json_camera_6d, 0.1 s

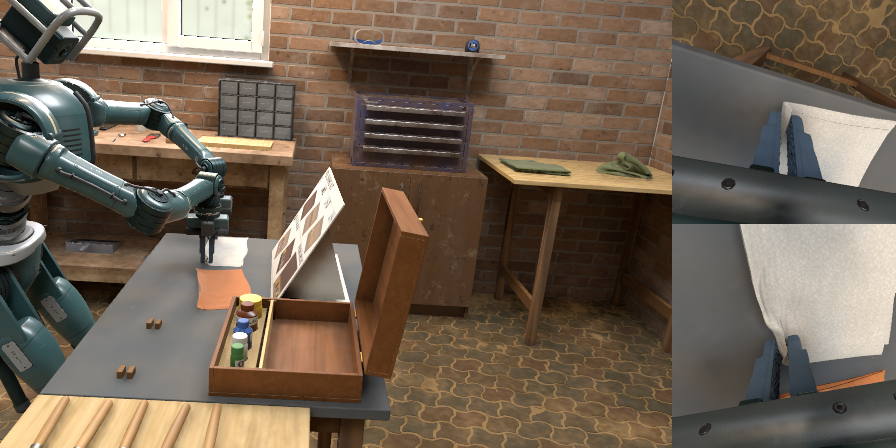R -354 94 1695, -8 96 28, 98 3 19, 10. L -377 34 1895, -7 96 28, 99 4 12, 8. Base. Camera 1404, 7 -96 -28
{"right": {"position": [-0.354, 0.094, 1.695], "rotation": [-0.173, -0.295, 0.940, 0.981, 0.029, 0.190], "gripper": 0.010}, "left": {"position": [-0.377, 0.034, 1.895], "rotation": [-0.101, -0.287, 0.952, 0.993, 0.036, 0.117], "gripper": 0.008}, "base": [0.000, 0.000, 0.000]}

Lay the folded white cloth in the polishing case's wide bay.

{"right": {"position": [-0.350, 0.096, 1.696], "rotation": [-0.172, -0.292, 0.941, 0.982, 0.025, 0.188], "gripper": 0.007}, "left": {"position": [-0.374, 0.036, 1.897], "rotation": [-0.101, -0.287, 0.952, 0.993, 0.036, 0.117], "gripper": 0.005}, "base": [0.000, 0.000, 0.000]}
